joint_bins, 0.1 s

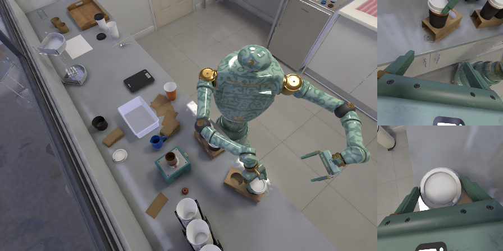R joints 87 4 -72 68 87 -80 40, 623 87 146, 41 42 -81, 70 -71 -2, 97. L joints 77 70 -60 86 -80 89 -89, 520 335 189, 22 -74 -64, -96 -28 0, 110. Torso joints 328. Base. Camera 898 -186 1199, -48 -12 -87, -15 99 -5

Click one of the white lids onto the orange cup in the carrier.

128 129 128 129 128 127 129 201 128 128 128 128 128 128 128 255 128 128 128 128
